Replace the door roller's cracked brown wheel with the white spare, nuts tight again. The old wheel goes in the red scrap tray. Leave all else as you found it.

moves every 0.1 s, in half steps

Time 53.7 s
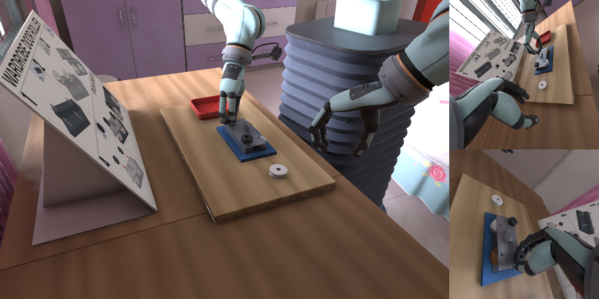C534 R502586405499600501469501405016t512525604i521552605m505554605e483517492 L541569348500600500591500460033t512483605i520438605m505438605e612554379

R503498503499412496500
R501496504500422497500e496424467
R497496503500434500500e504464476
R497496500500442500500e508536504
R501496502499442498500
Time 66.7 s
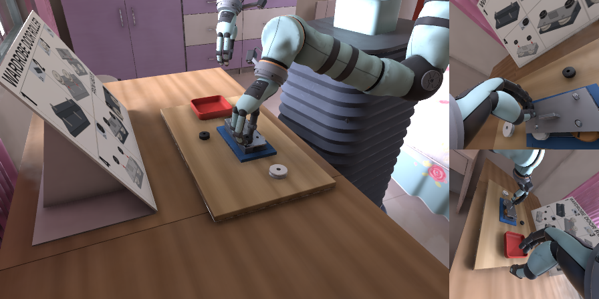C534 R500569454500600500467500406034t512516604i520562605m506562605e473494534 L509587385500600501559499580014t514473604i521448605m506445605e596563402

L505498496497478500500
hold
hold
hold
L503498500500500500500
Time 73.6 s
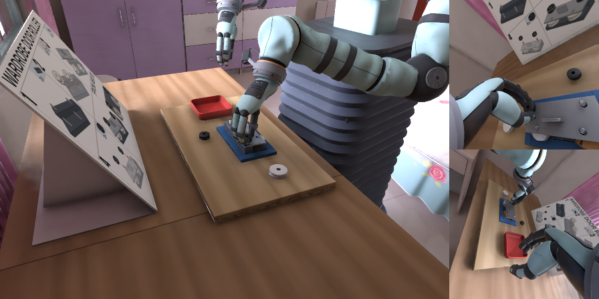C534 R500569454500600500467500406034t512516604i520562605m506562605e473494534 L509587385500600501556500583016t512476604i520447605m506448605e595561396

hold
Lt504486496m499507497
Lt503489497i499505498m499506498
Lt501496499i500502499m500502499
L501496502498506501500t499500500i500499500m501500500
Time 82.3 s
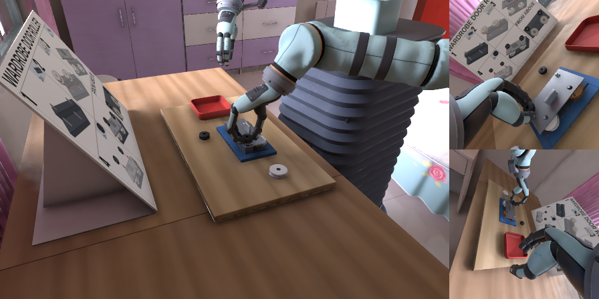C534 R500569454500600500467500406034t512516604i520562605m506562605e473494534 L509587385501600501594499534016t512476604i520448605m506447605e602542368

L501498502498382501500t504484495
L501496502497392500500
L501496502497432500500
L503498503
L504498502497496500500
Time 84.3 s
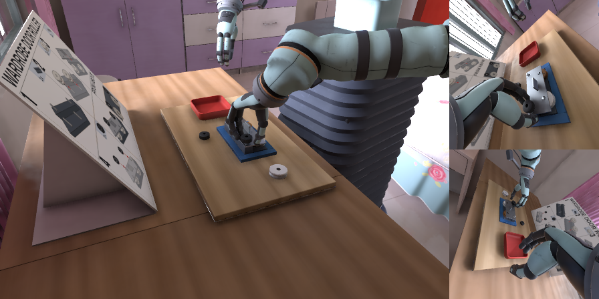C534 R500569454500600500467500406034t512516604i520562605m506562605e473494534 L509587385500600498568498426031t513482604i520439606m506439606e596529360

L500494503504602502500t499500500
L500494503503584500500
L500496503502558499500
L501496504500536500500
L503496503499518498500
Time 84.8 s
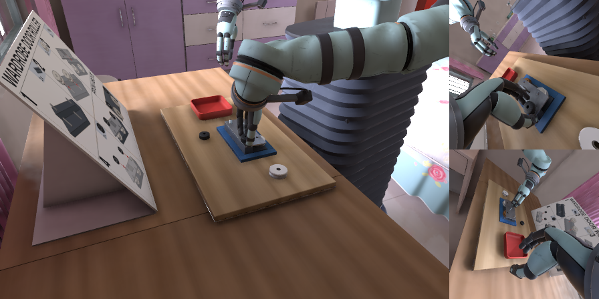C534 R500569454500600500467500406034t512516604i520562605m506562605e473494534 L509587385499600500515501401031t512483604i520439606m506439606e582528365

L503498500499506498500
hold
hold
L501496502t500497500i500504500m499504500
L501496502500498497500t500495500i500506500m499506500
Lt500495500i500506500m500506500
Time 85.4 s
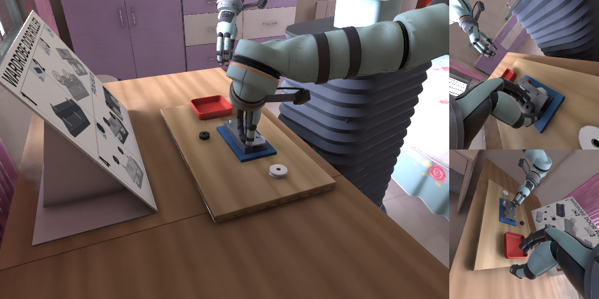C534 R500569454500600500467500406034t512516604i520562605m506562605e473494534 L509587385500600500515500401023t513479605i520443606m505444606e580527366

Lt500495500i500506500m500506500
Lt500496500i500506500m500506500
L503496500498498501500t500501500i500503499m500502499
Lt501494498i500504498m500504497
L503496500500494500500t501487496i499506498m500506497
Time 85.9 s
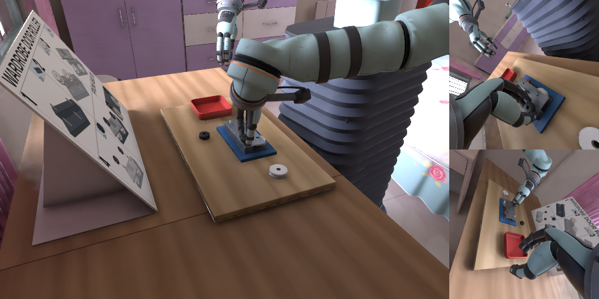C534 R500569454500600500467500406034t512516604i520562605m506562605e473494534 L509587385500600500516500401018t513477604i520447605m505446605e581527366

L503496500500476500500t502483495i499508498m499508497
L501496502500456500500t501489498i499505499m500506498
L503496500500426500500t501490497
L502496499500398500500i499505498
L502496499500388503500t501489497m499507497
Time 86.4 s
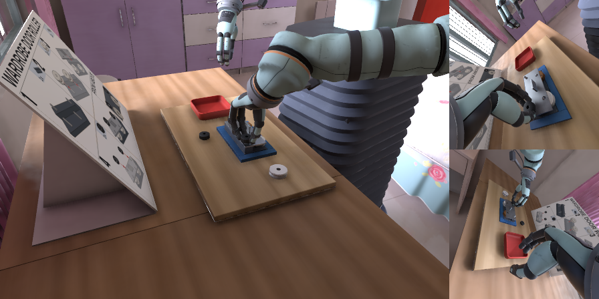C534 R500569454500600500467500406034t512516604i520562605m506562605e473494534 L509587385502600499574498432017t513476604i520447605m506446606e593528361

L503498500500390503500t501487496i499507497m499508496
L504498502501392502500t501486495i498508497m499509496e539528507
L503496503501392502500t501486496
L501496502498388501500
L502496499497384503500t502486496i499507498
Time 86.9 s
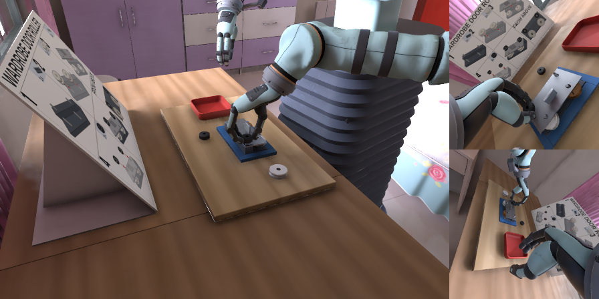C534 R500569454500600500467500406034t512516604i520562605m506562605e473494534 L509587385501600501595499530016t512476604i520448605m505447605e602537364

L502496499497384503500
L500496500497386500500
L503496500497422500500
L503496500496470498500
Lt502487496i499506498m500507497
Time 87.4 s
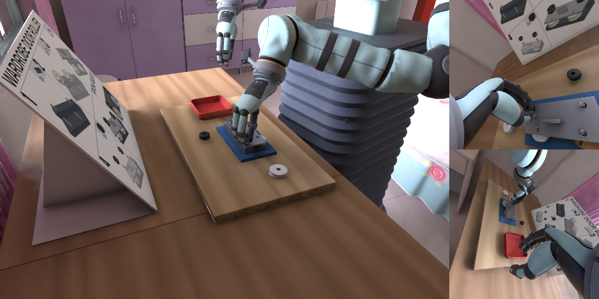C534 R500569454500600500467500406034t512516604i520562605m506562605e473494534 L509586385500600500556500583016t513476604i520448605m505447605e594552382

Lt501490497i499504499m500506498
Lt501489497
Lt501489497m500505498
Lt501494499i500502500m500503499
Lt501500500i500501500m500501500
L504496499498514501500t500501500i500499500m500499500
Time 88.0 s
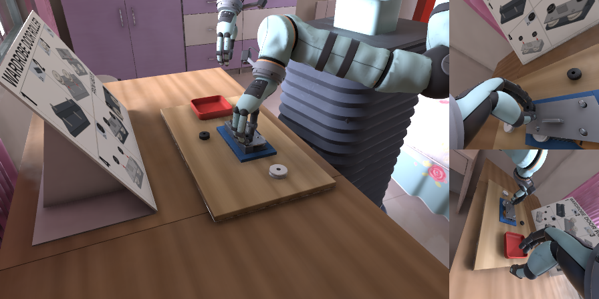C534 R500569454500600500467500406034t512516604i520562605m506562605e473494534 L509587385500600500556500583018t513477604i520447606m506446606e593552382

L503496500500538503500t500501500i500498500m500498500
L503494500501566502500t500502499i500498499m500498499
L503496500502594499500t499503500i500498500m500497500
L503498500502612499500t499505500i500495500m500495500
L503496500502618499500t500503500i500494500
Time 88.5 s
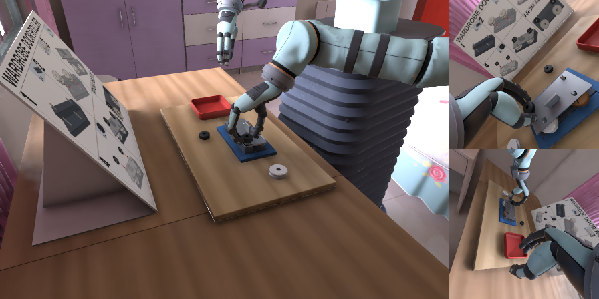C534 R500569454500600500467500406034t512516604i520562605m506562605e473494534 L509587385501600499596499527025t513481604i520444605m506442605e601539366

L503494500503618500500t500501500i500496500
L502494496504612502500
L499494496503610500500
L499494498503614500500
L498492501504610502500
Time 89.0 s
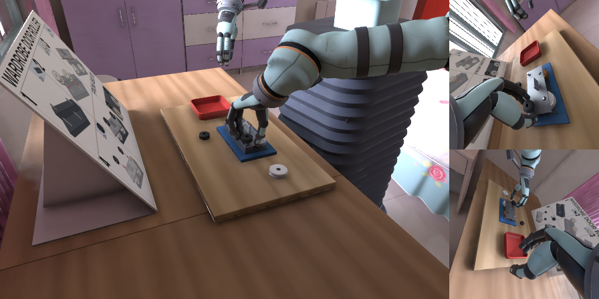C534 R500569454500600500467500406034t512516604i520562605m506562605e473494534 L510587385501600499569498428030t513482604i520440605m506440605e594525359

L498494504504594502500
L500496503503574500500
L501496504500550500500
L503496503499528498500
L503498500499512498500
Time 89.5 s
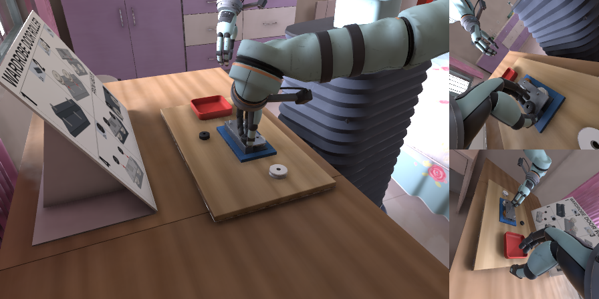C534 R500569454500600500467500406034t512516604i520562605m506562605e473494534 L509587385500600500516500401030t513482604i520440605m506440605e580525365

L501496502500504500500
hold
hold
L501498502t500495500i500505500m500506500
L501498502498498501500
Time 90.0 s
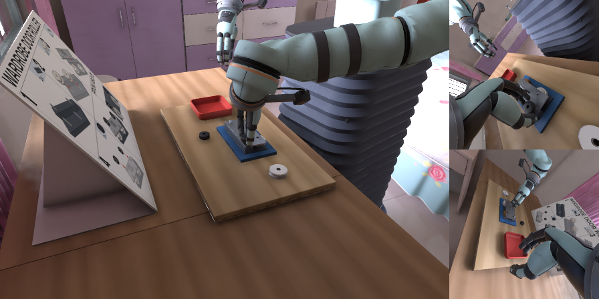C534 R500569454500600500467500406034t512516604i520562605m506562605e473494534 L509587385500600500514500401025t513480604i520442605m506443606e580525365

Lt500495500i500505500m500506500
L501496502t500496500i500505500m500506500
Lt500496500i500505500m500501499
L501496502500498500500t500501500i499502500m500502499
L503496500500496500500t500494498i499502499m499504498
L503496500500492500500t501488497i499505498m499507498
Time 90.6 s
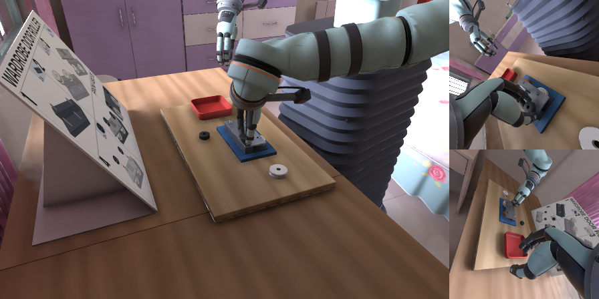C534 R500569454500600500467500406034t512516604i520562605m506562605e473494534 L509587385500600500516500401019t513477604i520446606m506446605e580525365

L503496500500478500500
L501496502500458500500m500507497
L503498500500426500500t501489497i499506498m500508497
L503498500500398500500
L503496500500390500500t501487496
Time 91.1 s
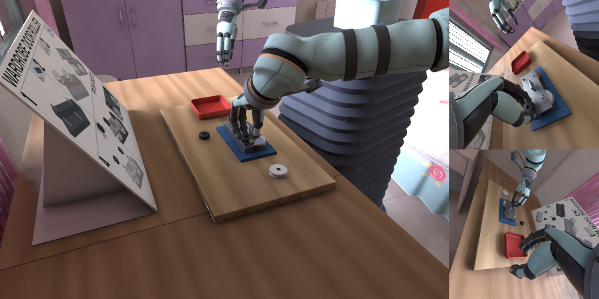C534 R500569454500600500467500406034t512516604i520562605m506562605e473494534 L509587385501600499566499425016t513476604i520447605m506447605e592525359

L504498502501394502500t501485495i498507498m499509496e550506488
L504498502500394503500e541544513
L501498502498388501500
L501498502498384501500
L500496500498384501500
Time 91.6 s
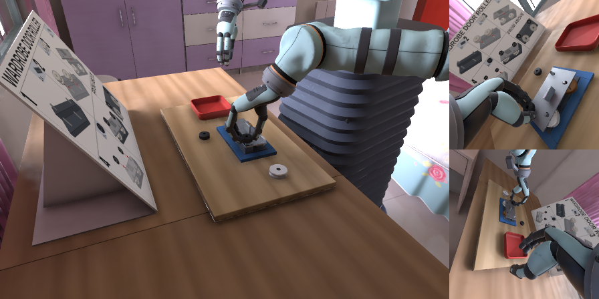C534 R500569454500600500467500406034t512516604i520562605m506562605e473494534 L509587385501600501598498519016t512475604i520447605m505447605e601536364

L500498500498382501500
L502498499496386501500
L503496500496424501500
L503496500497470500500
Lt502486496i499506498m500508497
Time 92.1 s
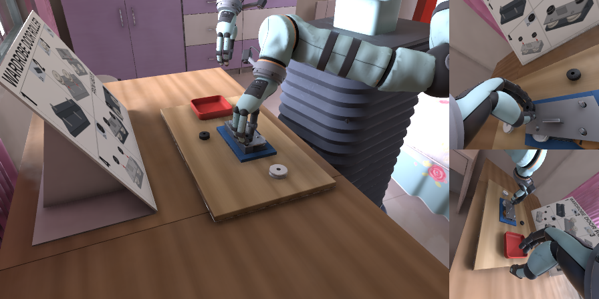C534 R500569454500600500467500406034t512516604i520562605m506562605e473494534 L509586385500600501556499583016t512476604i520448605m505447605e594551380

Lt501489497i500504499m500506498
Lt501491498m500505499
Lt500496499i500502499m500502499
L503498500497502500500t499500500i499500500m500500499
L503496500497520500500t500501500i499499500m500499500
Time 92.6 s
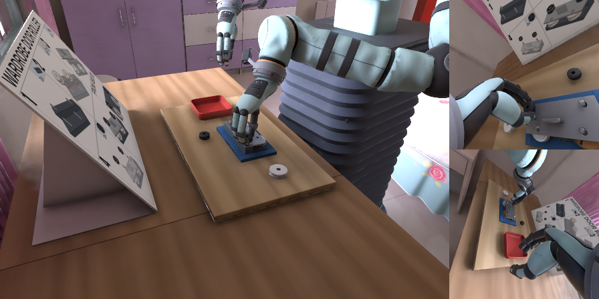C534 R500569454500600500467500406034t512516604i520562605m506562605e473494534 L509587385500600499558500581019t512477604i520447605m505446605e593551381

L503494500500546500500t500501500i499498500m500498500
L502494499500576500500t500502500i500498500m500498500
L503496500502602499500t499504500i500495500m500495500
L503496500502614499500t500505500i500495500m500495500
L503496500503618500500t500502500
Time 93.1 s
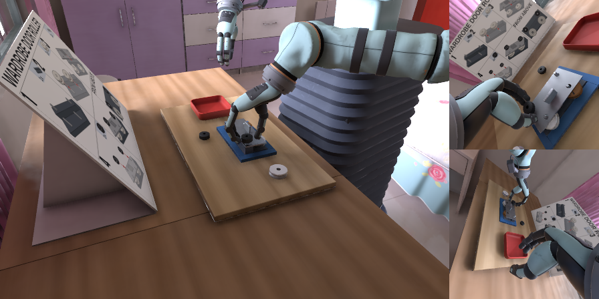C534 R500569454500600500467500406034t512516604i520562605m506562605e473494534 L509587386501600498600499509029t512482604i519441605m505441605e601537364

L502496499503614500500
L502494496503608500500i501499500
L499492496503608500500
L499492498504612502500
L500494503504606502500
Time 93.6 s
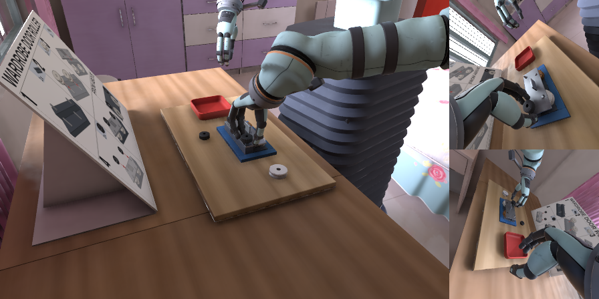C534 R500569454500600500467500406034t512516604i520562605m506562605e473494534 L509587385500600499558499419030t512482604i520440605m505440605e593524359

L500494503504592502500
L500496503503570500500
L500498503500546500500
L501496504499524498500
L503496503
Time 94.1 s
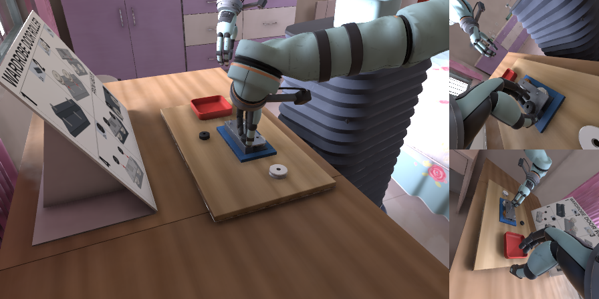C534 R500569454500600500467500406034t512516604i520562605m506562605e473494534 L509586385499600500514500401030t512482604i520440605m505440605e580525364

L503496500500502500500
hold
Lt500499500m500501500
L501498502t500495500i500505500m500505500
L501498502499498498500
Lt500495500i500505500m500505500
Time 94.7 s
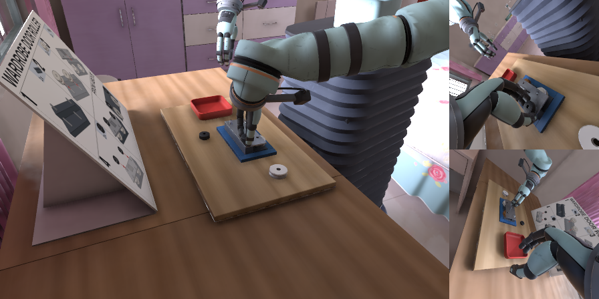C534 R500569454500600500467500406034t512516604i520562605m506562605e473494534 L509587385500600500515500401023t513478604i520443605m505443605e580525364

Lt500496500i500505500m500505500
Lt500498500i500505500m500505500
Lt500498499i499501499m500502499
L501498502500498500500t501491498i499503499m500504498
L503498500500496500500t502485496i498506498m500506497
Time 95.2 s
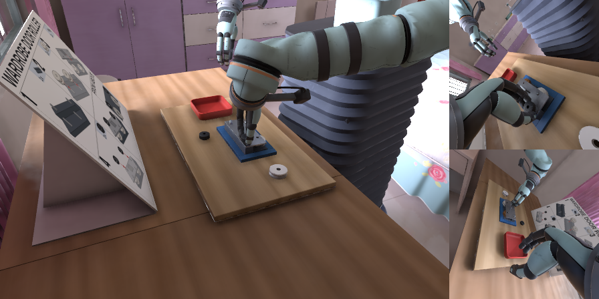C534 R500569454500600500467500406034t512516604i520562605m506562605e473494534 L509587385500600500515500401018t513477604i520446605m505446605e580525364

L503496500500484500500t502484495i499507498m500507497
L501496502498466501500t501484495i499508498m500509497
L501496502498438501500
L503498500500406500500m499509496
L503498500500390500500
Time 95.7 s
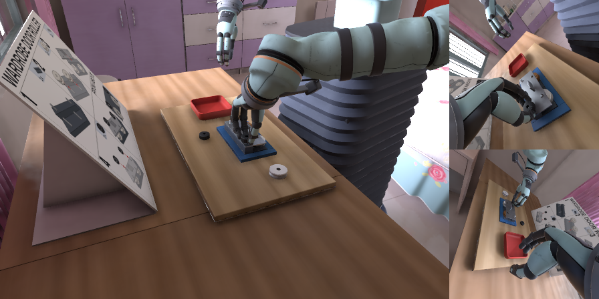C534 R500569454500600500467500406034t512516604i520562605m506562605e473494534 L509587385501600499559499420016t513475604i520447605m506446606e591525360

L504498502501390502500e556496483
L504498505501392502500e550546511
L503498503501388502500e539580535
L500498500500384503500
L500498500497382503500
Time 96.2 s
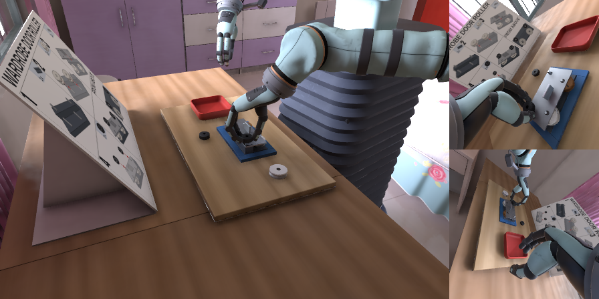C534 R500569454500600500467500406034t512516604i520562605m506562605e473494534 L509587385501600501599499512016t511475604i520447605m505446605e602536363

L500498500496382501500
L500496500497384500500
L500496500497410500500
L503498500497456500500
hold
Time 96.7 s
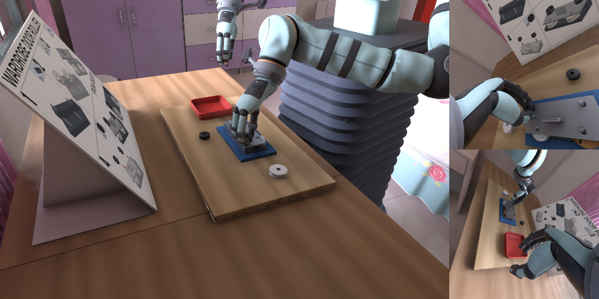C534 R500569454500600500467500406034t512516604i520562605m506562605e473494534 L509586385500600501556499583016t511475604i520447605m505446605e594553382

Lt504484495m500509497
hold
L503498500499500498500t501492498i499504499m500504499
L502498499t499500500i500501500m500499500
L502496499497514500500t499501500i500499500
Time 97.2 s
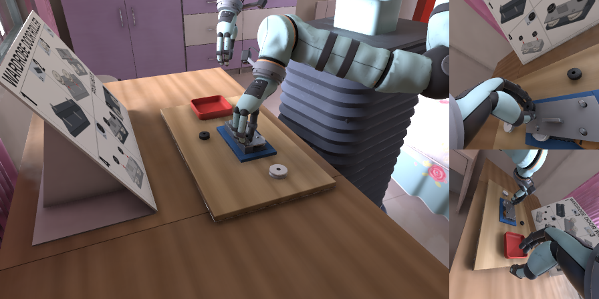C534 R500569454500600500467500406034t512516604i520562605m506562605e473494534 L509586385501600500556500583017t512476605i520447605m505446606e593553383

L503494500497538500500t499501500i500498500m500498500
L503494500500566500500t499501500i500498500m500498500
L502496499502596499500t499502500i500497500m500497500
L503496500502612499500t500505500i500495500m500495500
L503496500503616500500t501504500
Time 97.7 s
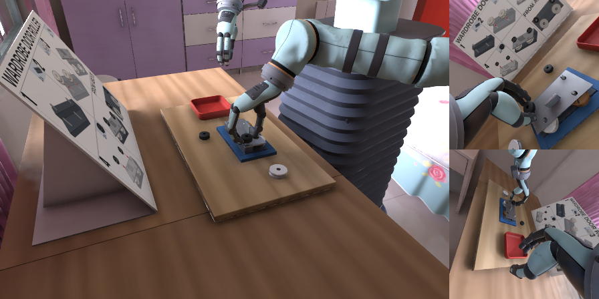C534 R500569454500600500467500406034t512516604i520562605m506562605e473494534 L509586385501600498596499527025t511479605i521443606m505442605e601540366

L503496500503616500500
L502494496504614502500
L499492496504612502500
L497492497503614500500m501500500
L498492501503610500500
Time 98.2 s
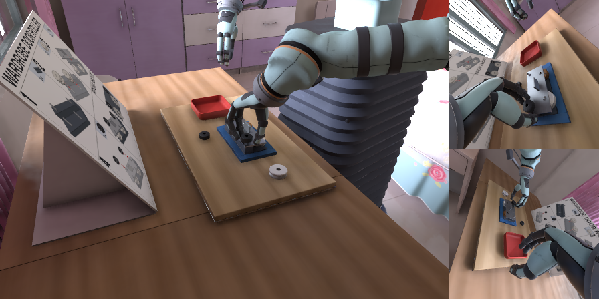C534 R500569454500600500467500406034t512516604i520562605m506562605e473494534 L509587384500600498569498428030t512482605i521440606m505439606e594525359

L498494504504594502500
L501496504503574500500
L501496504500550500500
L503496503500528500500
L501496502500512500500
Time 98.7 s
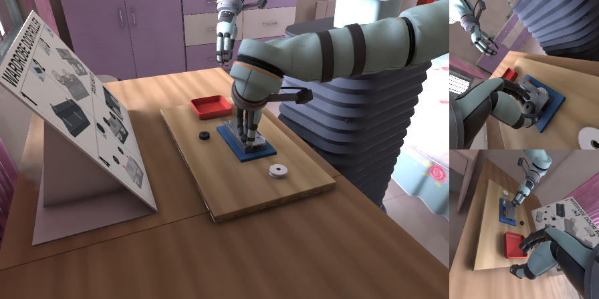C534 R500569454500600500467500406034t512516604i520562605m506562605e473494534 L509586385499600500516501401030t512482605i521440606m506439606e581525364

hold
hold
hold
L503498500499500498500t500494500i499506500m500506500
hold
L501496502499498498500t500494500i500506500m500506500
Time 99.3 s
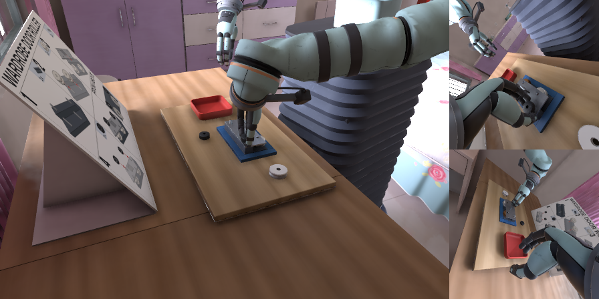C534 R500569454500600500467500406034t512516604i520562605m506562605e473494534 L509587385500600500514500401022t512478605i520444606m506443606e580525365

Lt500495500i500506500m500506500
Lt500499499i500502499m500502499
Lt501494498i499504498m499504498
L503498500500498500500t501487496i499506498m499506497
L503496500500492500500t502484495i499508498m499508497
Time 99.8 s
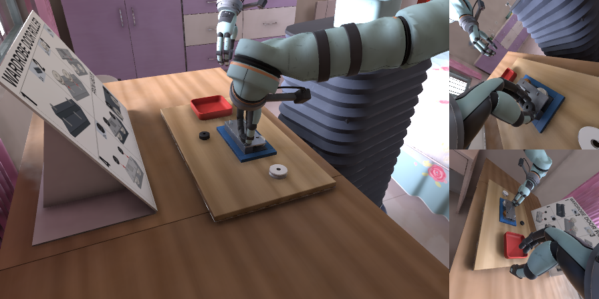C534 R500569454500600500467500406034t512516604i520562605m506562605e473494534 L509587385500600500517500401017t513475604i520447605m505446605e580525365

L501496502500476500500i499508498m500508497
L501496502500456500500t501485495
L503496500500426500500i498508497
L503498500498400501500
L503496500498392501500m499509496
